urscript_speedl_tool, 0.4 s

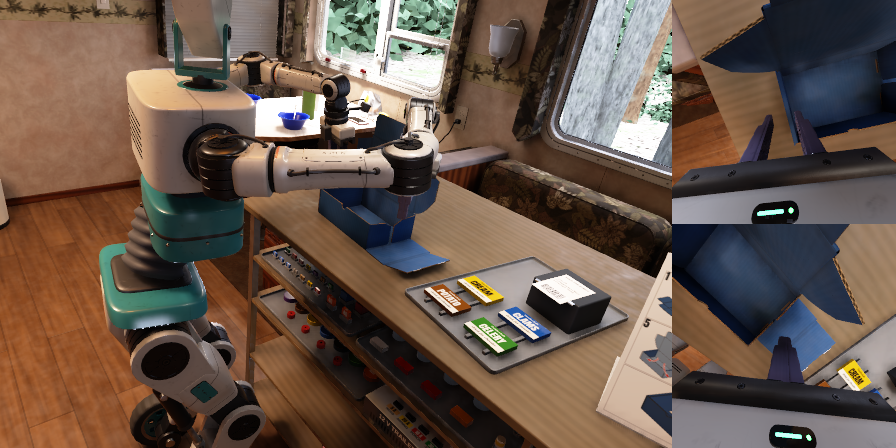R 223 512 1102, 3 100 6, 94 0 -33, 0. L 64 521 1339, 14 99 10, 45 2 -89, 40. Base. Camera 628, 5 45 89, 99 -11 0

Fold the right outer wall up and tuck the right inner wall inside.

speedl(in_tool([-0.067, 0.047, 0.004, 0.02, 0.11, -0.70]), a=5) # right
rq_move(255) # right
speedl(in_tool([-0.003, -0.005, 0.091, -0.03, 0.01, -0.20]), a=5) # left
rq_move(174) # left
set_base([0.000, 0.000, 0.000])
